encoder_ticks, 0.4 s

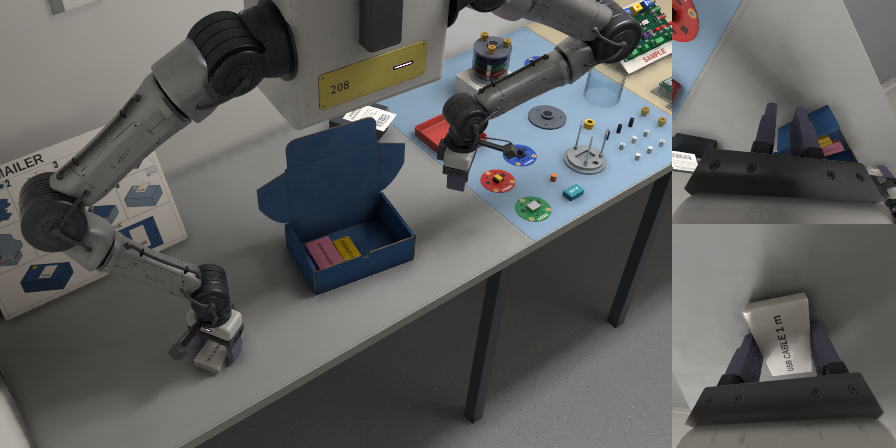R joints -12 61 -68 108 10 -47 -53, 74 -340 835, -1 0 -100, -82 -58 1, 58. L joints 13 64 -108 137 -3 -73 -41, 26 258 968, 0 0 -100, 65 -76 0, 20. Torso joints 599. Base. Camera 1056 -610 2151, -62 34 -70, 50 87 -2
1908,2741,1273,3280,2161,1509,1449,58,2199,2771,819,3609,2015,1218,1585,20,599,0,0,2048

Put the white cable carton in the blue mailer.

1908,2741,1273,3280,2161,1509,1449,51,2199,2771,819,3609,2014,1218,1585,20,599,0,0,2048
